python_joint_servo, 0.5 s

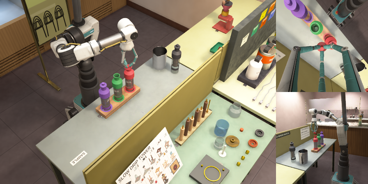R joints 126 26 -96 96 -63 95 145, 458 -2 299, 0 0 -100, -25 97 0, 12, tips 0 -13 198, 11 6 198, -11 6 198. Torso joints 266. Base. Camera 1442 -987 1546, -46 50 -73, 75 67 -1
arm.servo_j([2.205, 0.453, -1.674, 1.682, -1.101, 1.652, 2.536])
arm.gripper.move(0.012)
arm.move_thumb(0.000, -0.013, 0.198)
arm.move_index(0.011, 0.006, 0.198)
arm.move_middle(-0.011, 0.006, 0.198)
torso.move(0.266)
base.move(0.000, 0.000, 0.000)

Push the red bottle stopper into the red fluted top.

arm.servo_j([2.208, 0.367, -1.657, 1.711, -1.076, 1.610, 2.645])
arm.gripper.move(0.000)
arm.move_thumb(0.000, -0.002, 0.194)
arm.move_index(-0.003, -0.005, 0.192)
arm.move_middle(0.004, -0.001, 0.192)
